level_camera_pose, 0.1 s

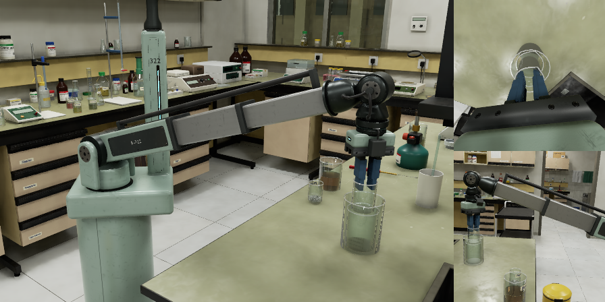R 318 359 923, 0 100 0, 99 0 12, 19. Camera 521, 0 29 96, 100 0 0
R579590481500600500599500512019

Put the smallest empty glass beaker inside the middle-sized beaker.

R579598481500600500599500512025
